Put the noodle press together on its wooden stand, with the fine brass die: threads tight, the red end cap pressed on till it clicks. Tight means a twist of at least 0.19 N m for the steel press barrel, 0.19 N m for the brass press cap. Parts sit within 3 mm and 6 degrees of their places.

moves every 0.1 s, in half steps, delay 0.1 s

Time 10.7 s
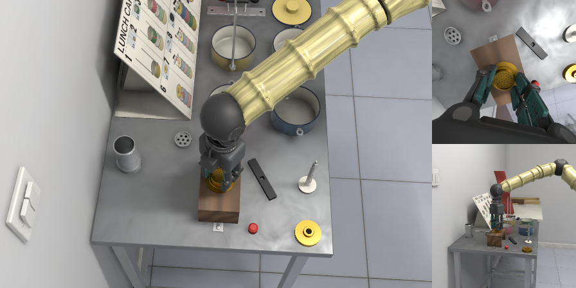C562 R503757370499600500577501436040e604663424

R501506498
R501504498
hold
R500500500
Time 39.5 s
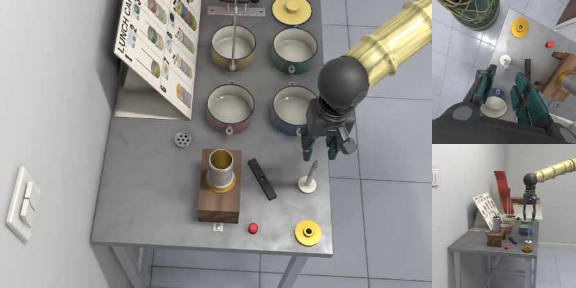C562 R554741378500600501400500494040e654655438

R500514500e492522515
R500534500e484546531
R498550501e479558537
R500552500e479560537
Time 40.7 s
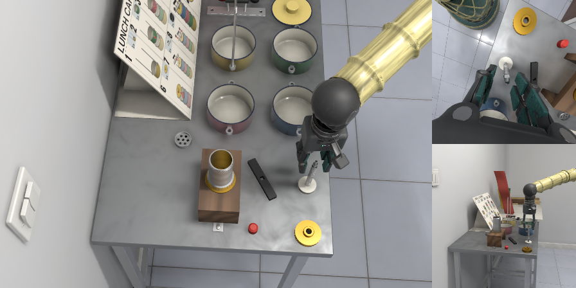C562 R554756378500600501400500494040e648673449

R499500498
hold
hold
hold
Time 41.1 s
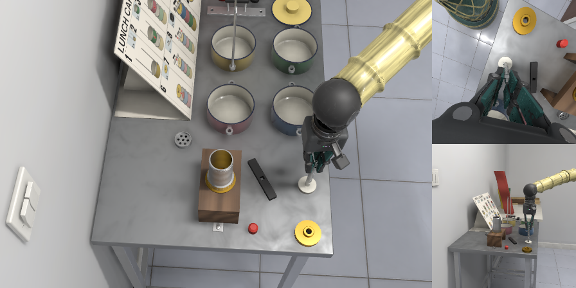C562 R554756378499600501400499494011e648673449

hold
hold
hold
R499484498e500514506
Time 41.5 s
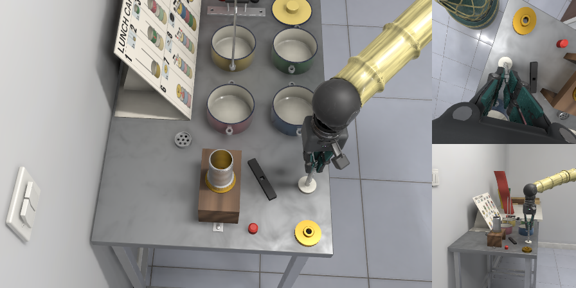C562 R554756378499600501400499494011e648673449

R498466499500498500500e499524511
R485442498500486500500e494506502
R470424496500474500500e484480486
R452414490502462499500e470462475
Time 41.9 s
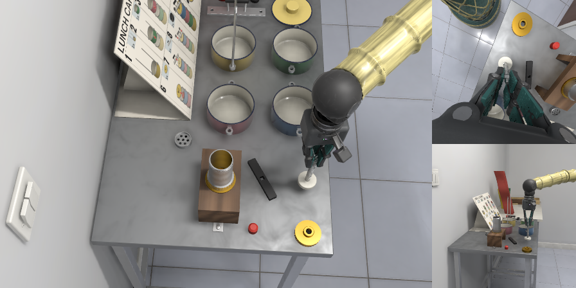C562 R551747378499600501401499487011e647676450

R437412490502452499500e458458468
R427416491500446500500
R421422490500446500500
R416424488501446502500e440468460
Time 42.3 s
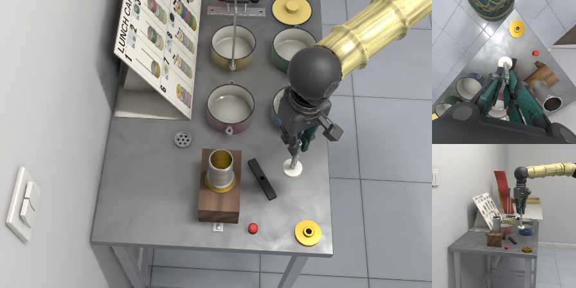C562 R538729376500600501412500453011e639667443

R413428486501446502500e436476461
R411436487500446500500e433478460
R410440487500448500500e434470449
R407448486501450502500e434472447
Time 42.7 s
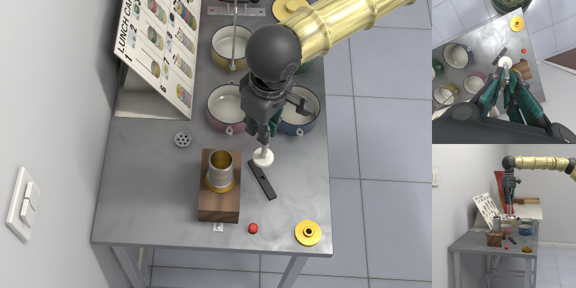C562 R519714373500600501438501422011e625661434

R411456487501456502500
R427478491501470502500
R449500495501484502500
R474514497
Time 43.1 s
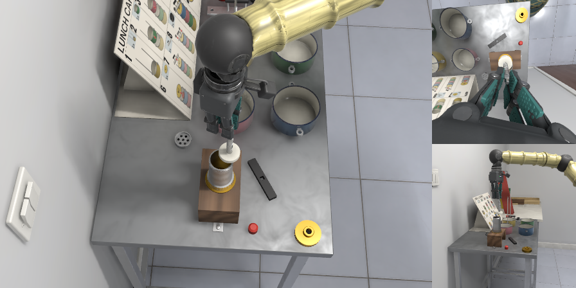C562 R502707371500600501461501408011e611656423

R491518498
R499514498
hold
hold
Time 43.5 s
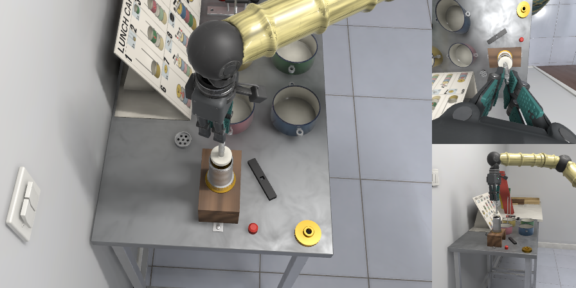C562 R499710371499600501463501407011e608657422

hold
R500510500e498512507
R500524500498500501500
R500534500
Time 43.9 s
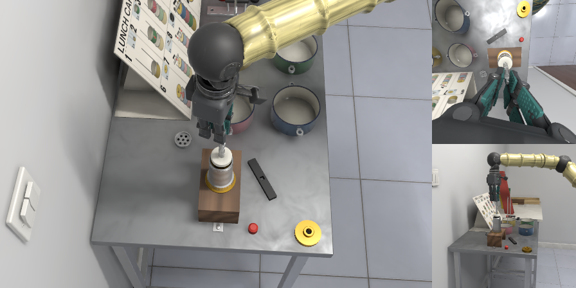C562 R499712371499600501463501407011e608658423

R499538498
R499546498
R501556498e495518512
R500556500e493522514
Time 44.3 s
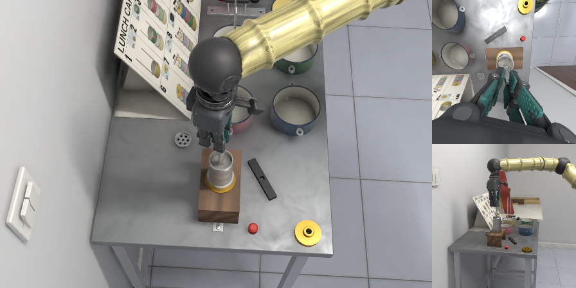C562 R499721371499600500463500407011e607661424

R500552500e492520510
R499536498
R501522498
R501512498
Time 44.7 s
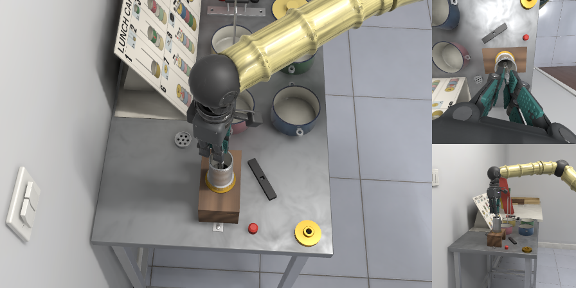C562 R499731371499600500463500407011e606665427

R502510499
hold
hold
R499500498
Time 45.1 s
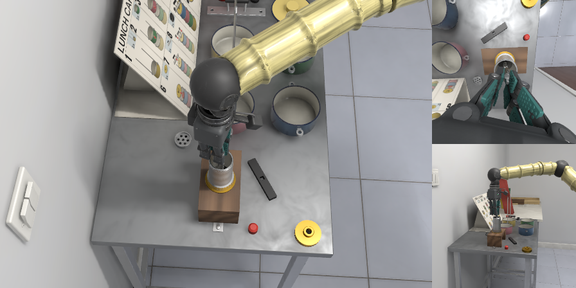C562 R499733371499600500463500407011e606665427

hold
R499500498500500500525
hold
hold
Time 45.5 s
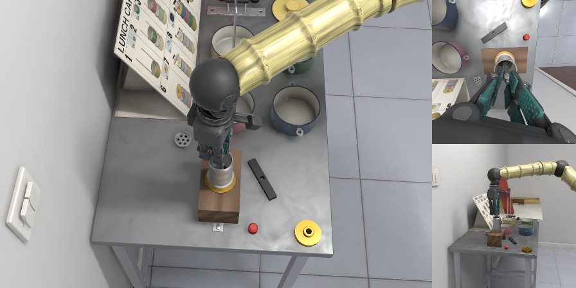C562 R499733371499600500463500407023e606665427

hold
hold
hold
R500476500
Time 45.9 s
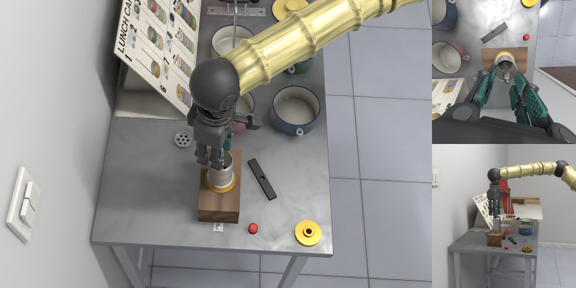C562 R499733371499600500463500407036e606665427

R502452499500500500540
R501440498500500500540e506484492
R503444495500500500540e507488494
R512466492500496500527e510492499
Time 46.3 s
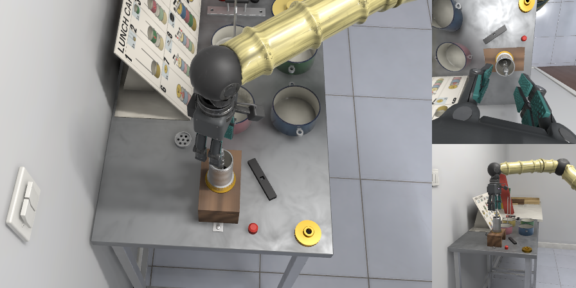C562 R499724371499600500463500407067e607663426

R531494485502488499500e517498510
R553520473502466499500e523510523
R567536465500444500500e526522534
R575548463500428500500e525532539
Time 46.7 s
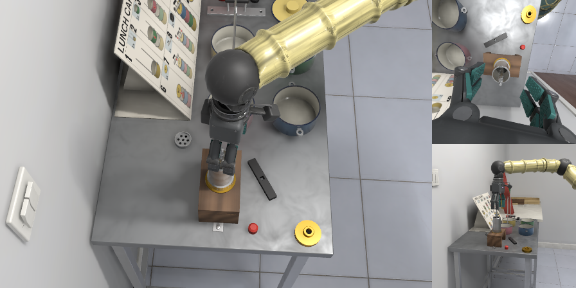C562 R508724367499600501480501402082e610662428

R575554463500422500500e522536535
R574558461499418498500e518540535
R573558462499420498500e513538532
R573560462499420498500e510538528
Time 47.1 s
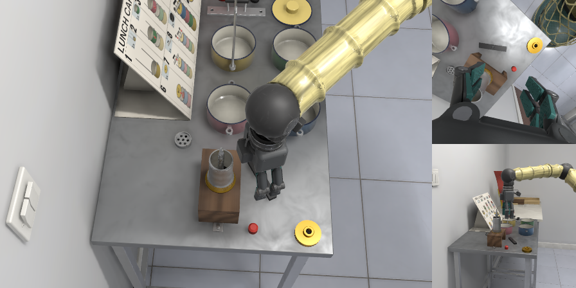C562 R523736359499600501537501407082e615670435

R571562464499418498500e507538525
R569564465499420498500e504538524
R567566465500420500500e501536520
R566570468500420500500e498538517
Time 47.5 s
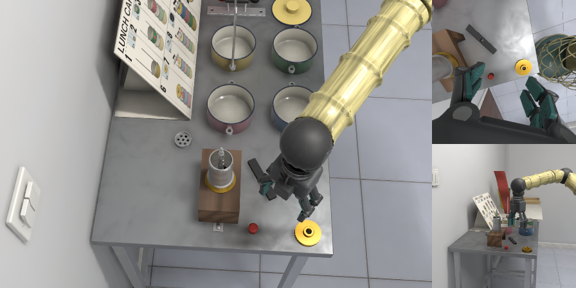C562 R538750351499600501584501445082e617678441

R560570469499424498500e493536514
R551572474499442498500e491534511
R536566480498464499500
R520548488498484499500
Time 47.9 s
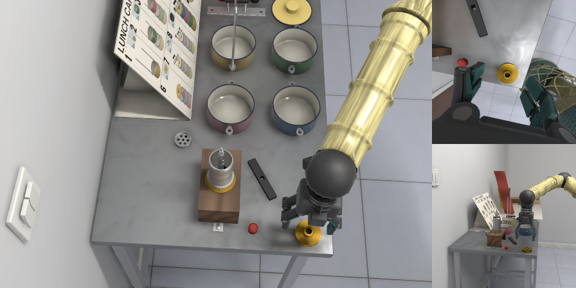C562 R550765345499600501600501491082e615685444

R507526496500496500500
R502510499
hold
R500500500
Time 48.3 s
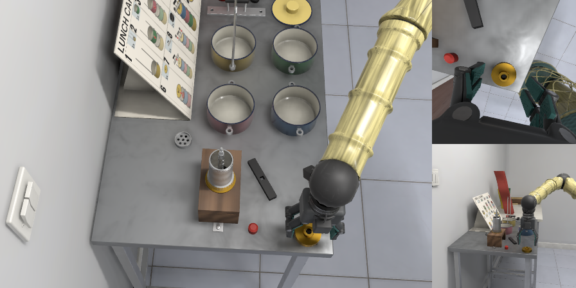C562 R552770344499600501600501495082e614687444

hold
hold
hold
R499516498
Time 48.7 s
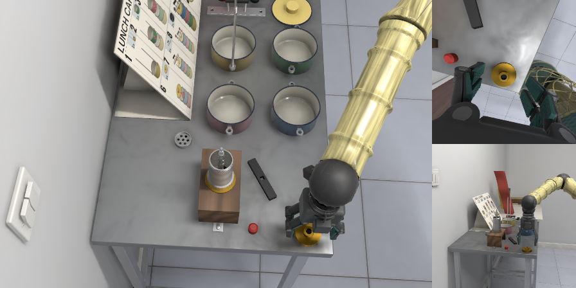C562 R552770344499600501600501495082e614687444

R499530498
R499536498
R500532500e490518503
R500524500
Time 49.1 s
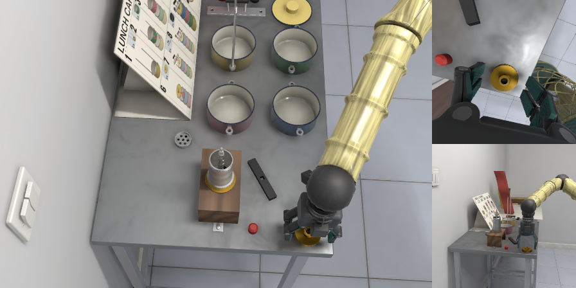C562 R552777344499600501600501495082e612689444

R500516500
hold
hold
R499498498500500500460
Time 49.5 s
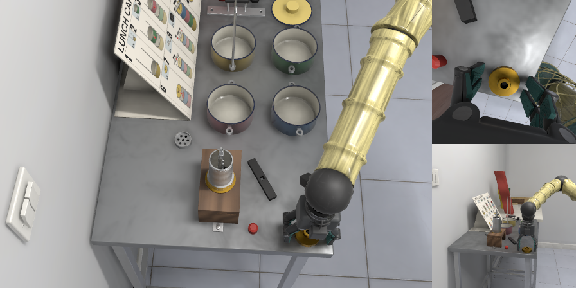C562 R552780344499600501600501495082e611691444

R500500500500500500460
R500500500500500500460
R502500499500500500460
R501502498500500500490
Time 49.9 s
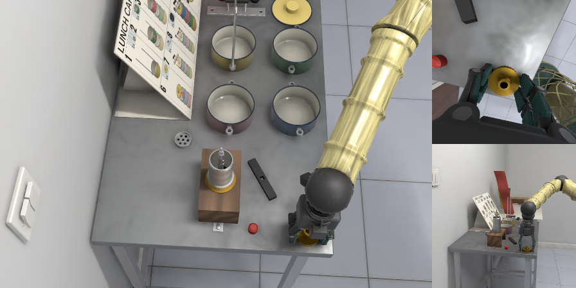C562 R552779344499600501600501495057e611691444

R499500498500500500490
R499500498500500500490
hold
R500500500
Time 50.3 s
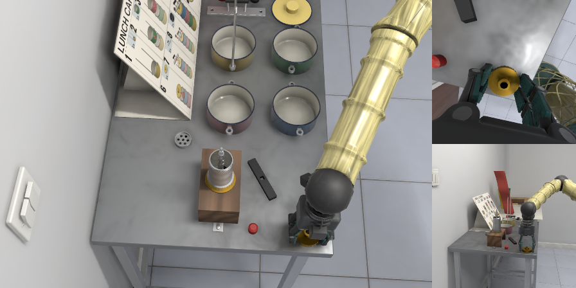C562 R552780344499600501600501495057e611691444

hold
hold
hold
hold
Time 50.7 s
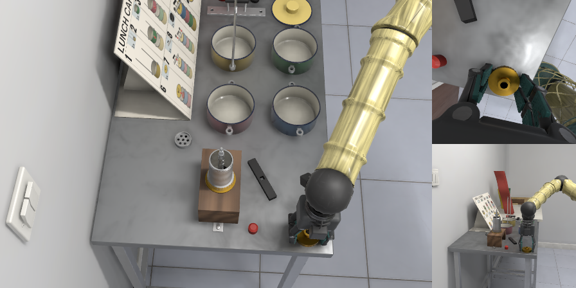C562 R552780344499600501600501495057e611691444

hold
hold
R500484500
R498462501500496500500
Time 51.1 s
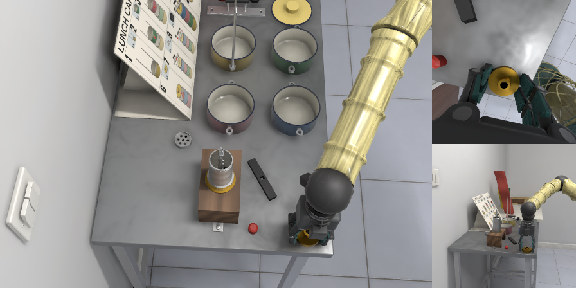C562 R552779344500600501600500495057e611691444

R494432502500480500500
R489410505500462500500e521482502
R478402510500446500500e517486502
R469404515500436500500e512484499
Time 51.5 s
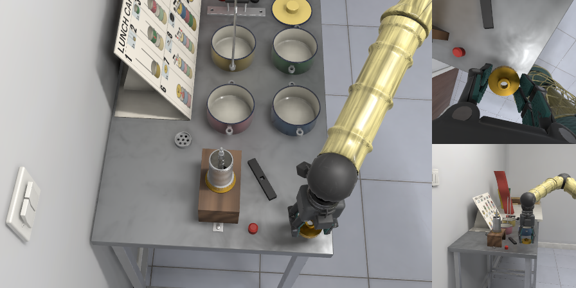C562 R550764345499600500599501515057e615687445

R458406520500432500500e505484495
R452410521502432499500e496488493
R445416525502432499500
R439422529500432500500
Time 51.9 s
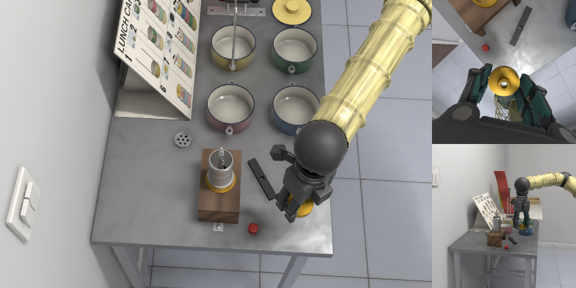C562 R541744350500600500580500561057e616684444

R434426532501432502500
R431432535501432502500
R427438536502432501500e471498485
R423442535502432501500e464502483
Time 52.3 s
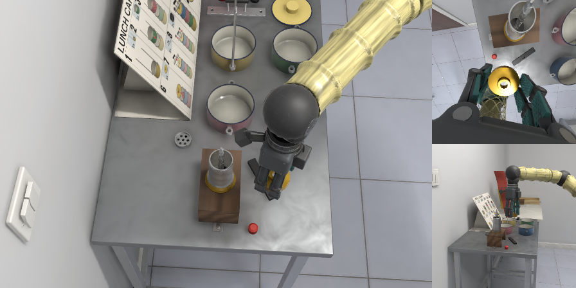C562 R527729357500600500540500592057e613682442

R417450539501432502500
R418458541500436500500
R427472536501454502500
R439488527502474501500
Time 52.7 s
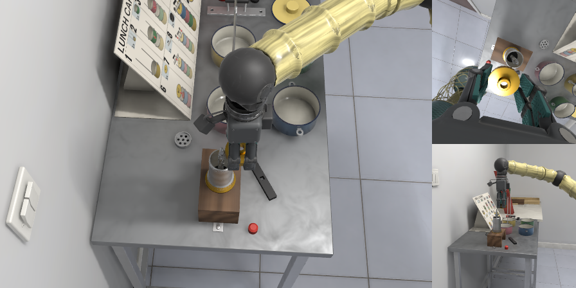C562 R510718366501600500493500600057e606682437

R463506516502490501500
R483516507
R497512503e497512503
hold
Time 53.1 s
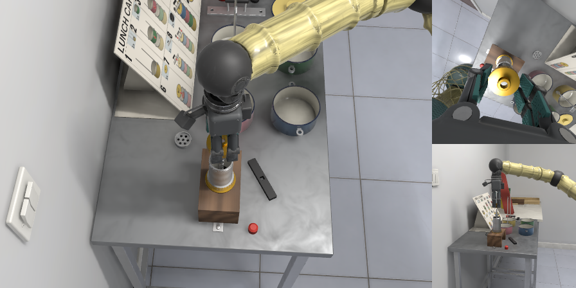C562 R503720369500600501486499599057e602682435

R501500498
hold
hold
hold
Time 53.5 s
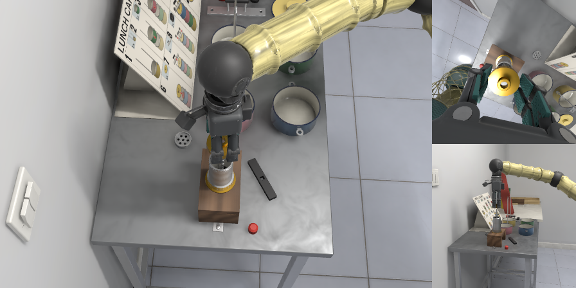C562 R503720369500600501486499599057e601683435

R499510498
R501522498501500502500
R501534498
R500542500
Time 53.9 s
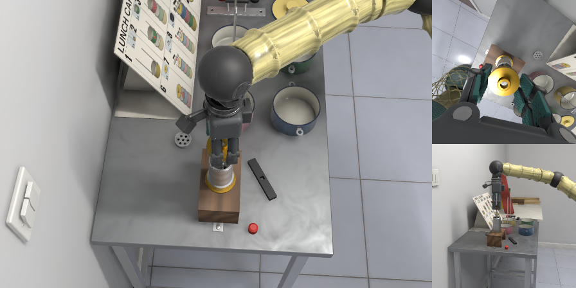C562 R503724369499600501486499599057e601684436

R500548500
R499550498e499524511
R502538499
R500524500
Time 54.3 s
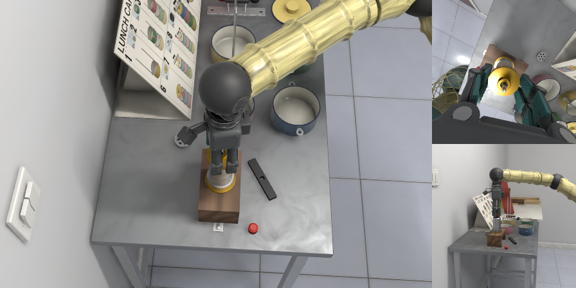C562 R503734369499600501486499599057e601688437

R499514498
R501510498500506500500
R499506498500542500500
R499504498500582500500e503490497
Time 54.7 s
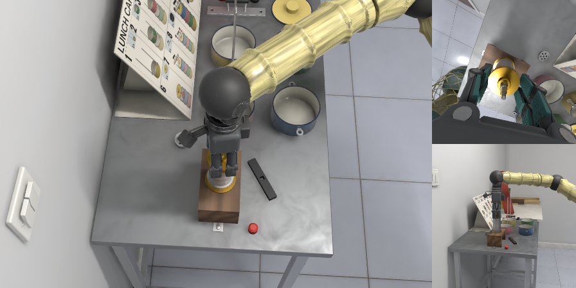C562 R503737370499600501491499600057e601689438

R499504498500602500500
R499504498500604500500e505482495
R499504498500606500500
R498504499500606500500e505482495
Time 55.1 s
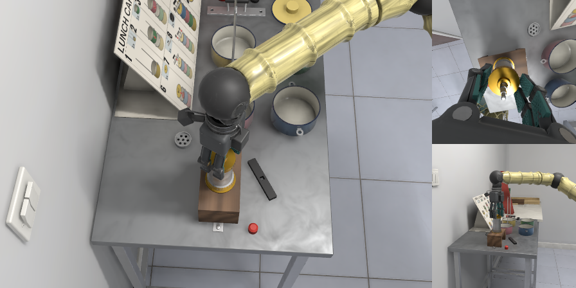C562 R503737370500600501561499580057e602686437

R498504501500604500500
R498502501500606500500e505484495
R498502501500606500500
R498502501500604500500e504480493
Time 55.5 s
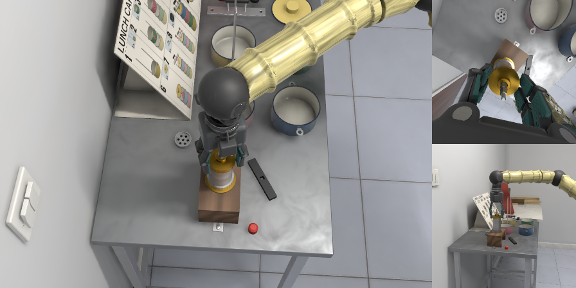C562 R503737370500600501599500514057e603682435

R498502501500604500500
R498502501500606500500e506478492
R500502500500606500500
R500502500500606500500e506478490
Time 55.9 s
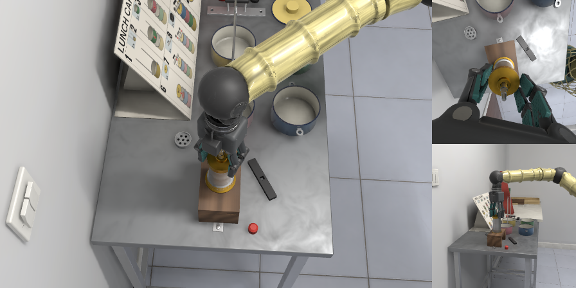C562 R503737370500600501581500441057e604677434

R500502500500608500500
R500502500500610500500e507472486
R500502500500608500500
R501502502500608500500e506472484
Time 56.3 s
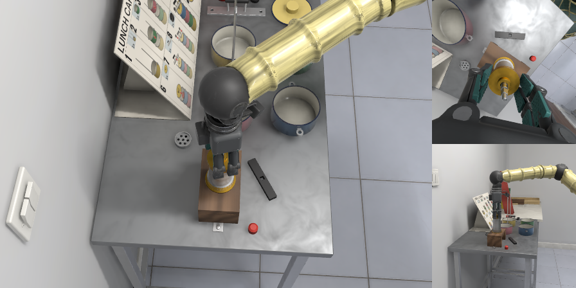C562 R503737370500600501513501401057e606671431

R500502500499608498500
R500502500499610498500e505468482
R502502499500608500500
R502502499500610500500e506466478
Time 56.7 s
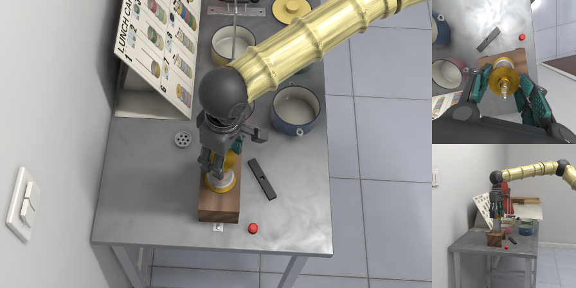C562 R503737370500600500437500422057e607664427

R502500499500610500500
R502500499500610500500e507462471
R502500499500608500500
R502500499500610500500e507456463
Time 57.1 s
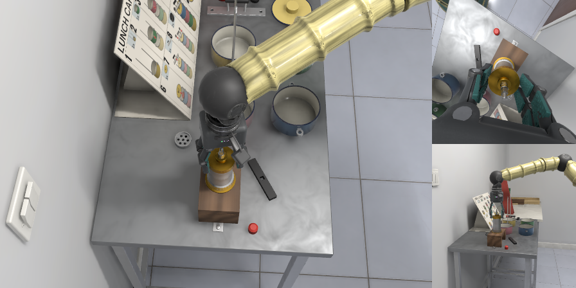C562 R503737370499600500400499492057e609656422

R501500498500608500500e506458461
R501500498500590500500
R502500499500564500517e502472470
R502500499502534499500
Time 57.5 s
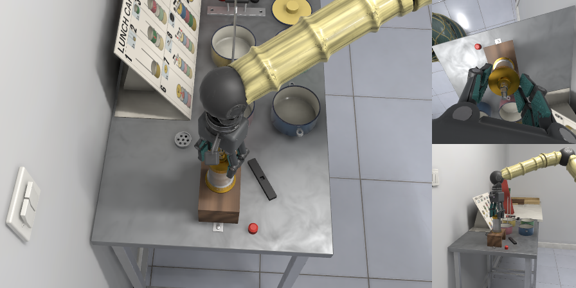C562 R503737370499600500420499560058e611647414

R500500500
hold
hold
hold
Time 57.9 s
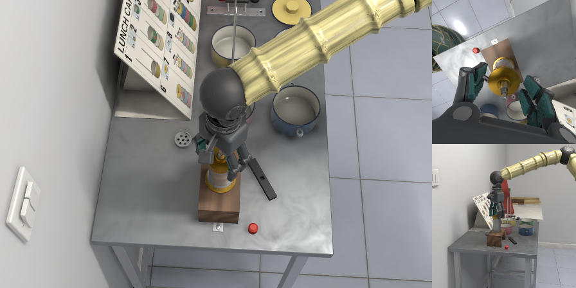C562 R503737370499600501426499567074e611645411

R502500499500452500500e497524526
R502500499499404498500
R501502502499386498500e492550548
R498500501500388500500
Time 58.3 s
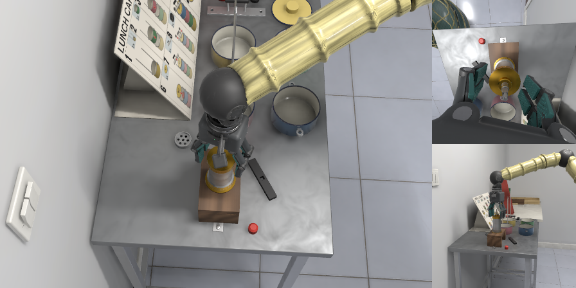C562 R503737370500600501404500528074e610649416

R499498498500388500500e493548537
R501498498500390500500
R500500500500390500500e494542531
R500500500500392500500
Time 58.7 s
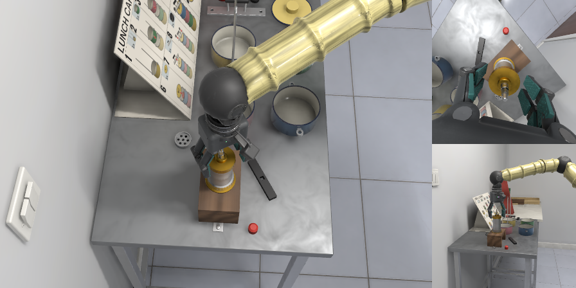C562 R503737370500600501415500448074e609659424

R500502500500392500500e492538525
R499500498500390500500
R500500500500392500500e491536519
R499500498500392500500
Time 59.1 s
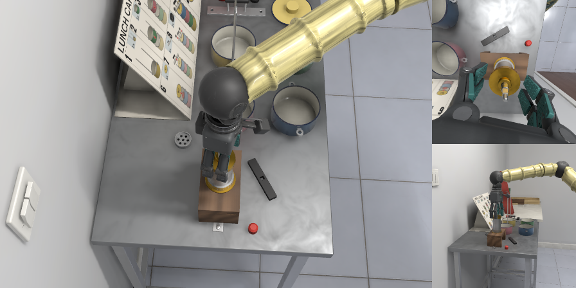C562 R503737370500600501480501402074e607667429

R499500498500392500500e492532517
R499500498500394500500
R500500500500396500500e493530514
R499498498500396500500
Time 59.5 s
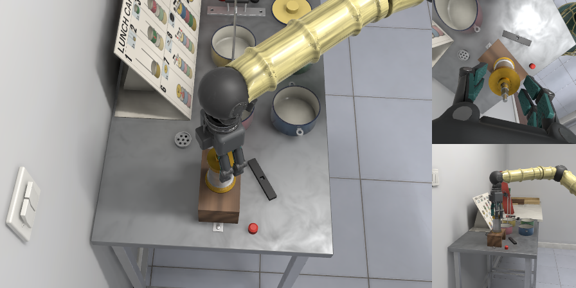C562 R503738370500600501556501417074e605673432

R499500498500396500500e494524510
R499500498501396502500e495526512
R501500498500396500500
R502500499500396500500e494524508
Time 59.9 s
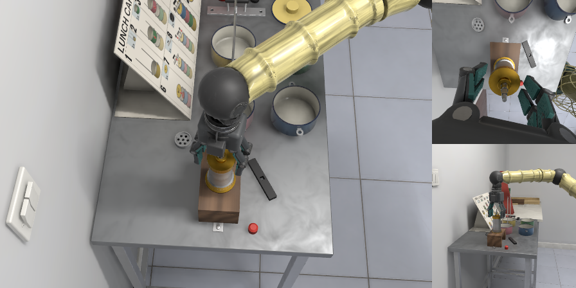C562 R503738370499600500598501481074e604679435

R499498498500398500500
R499500498500396500500e494524508
R501498498500396500500
R502500499500396500500e494522508
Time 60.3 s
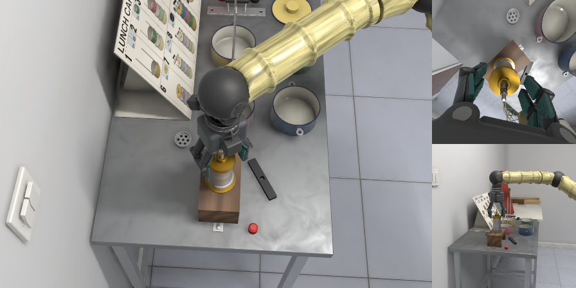C562 R503738370500600501584500554074e603684436

R500498500500396500500
R499500498500398500500e495520505
R499500498500402500500
R501500498500418500500
